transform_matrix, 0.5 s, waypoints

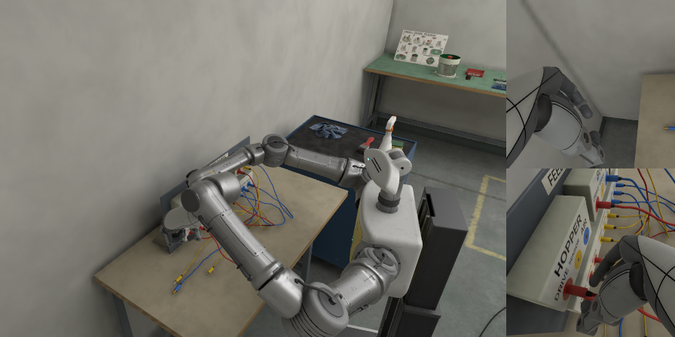R 752 -33 197, 65 7 -76, -31 -89 -34, 11, tips 17 31 122, 18 70 124, 7 47 77, -11 44 71. L 602 350 462, 5 -17 -98, -96 -29 0, 10, tips 17 -32 122, 18 -70 124, 7 -47 80, -11 -43 71. Base. Camera 245 1028 1171, 20 -81 -54, -97 -24 1
right matrix: 0.694 -0.311 0.649 0.752 -0.460 -0.885 0.067 -0.033 0.554 -0.345 -0.758 0.197; gripper: 0.011; thumb: 0.017 0.031 0.122; index: 0.018 0.070 0.124; middle: 0.007 0.047 0.077; ring: -0.011 0.044 0.071
left matrix: 0.285 -0.957 0.052 0.602 -0.942 -0.290 -0.169 0.350 0.177 -0.001 -0.984 0.462; gripper: 0.010; thumb: 0.017 -0.032 0.122; index: 0.018 -0.070 0.124; middle: 0.007 -0.047 0.080; ring: -0.011 -0.043 0.071
base: 0.000 0.000 0.000

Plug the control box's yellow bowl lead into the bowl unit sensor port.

right matrix: 0.701 -0.295 0.649 0.744 -0.442 -0.894 0.071 -0.030 0.559 -0.337 -0.758 0.210; gripper: 0.010; thumb: 0.016 0.032 0.122; index: 0.018 0.069 0.124; middle: 0.007 0.047 0.080
left matrix: 0.285 -0.957 0.052 0.602 -0.942 -0.290 -0.167 0.350 0.175 -0.001 -0.985 0.462; thumb: 0.016 -0.032 0.122; index: 0.018 -0.069 0.124; middle: 0.007 -0.047 0.081; ring: -0.011 -0.044 0.072
